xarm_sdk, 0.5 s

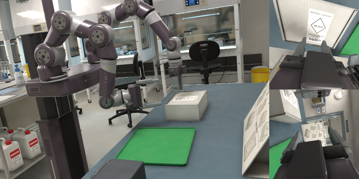R 469 -34 167, 86 50 -1, 1 1 100, 94. L 508 154 126, 0 0 -100, 1 -100 0, 54. Base. Camera 881 -1087 461, -43 87 -23, 90 41 -14
right.set_servo_cartesian([469.1, -33.7, 166.5, 90.4, 0.1, 120.2])
right.set_gripper_position(850)
left.set_servo_cartesian([508.3, 154.3, 125.9, -179.8, -0.1, 0.8])
left.set_gripper_position(487)
base.move(0.0, 0.0, 0.0)

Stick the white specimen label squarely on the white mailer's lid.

right.set_servo_cartesian([469.0, -32.6, 166.0, 90.4, 0.1, 120.2])
left.set_servo_cartesian([501.3, 259.8, 160.4, -179.8, -0.1, 0.8])
left.set_gripper_position(850)
base.move(0.2, 0.2, 0.0)
